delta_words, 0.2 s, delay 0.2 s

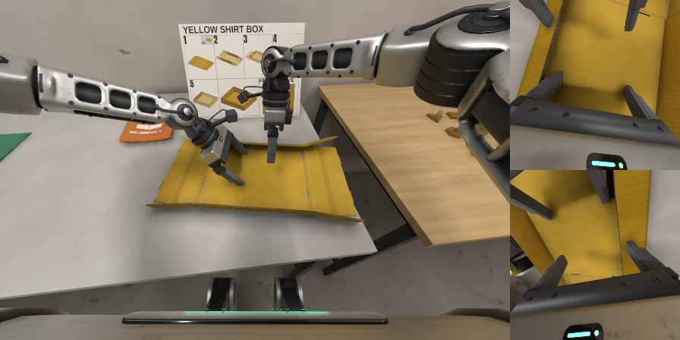R 47 345 356, -3 95 -31, 8 31 95, 109. L -39 383 324, 61 79 -3, -6 0 -100, 110. Base. Head 0 52. Camera 402, 0 78 62, 100 0 0

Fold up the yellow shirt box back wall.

R right 1 up 7 away 12 tipaway 0 open 1 L left 1 down 10 away 3 ccw 1 tipleft 1 open 1 B500500500 E500500
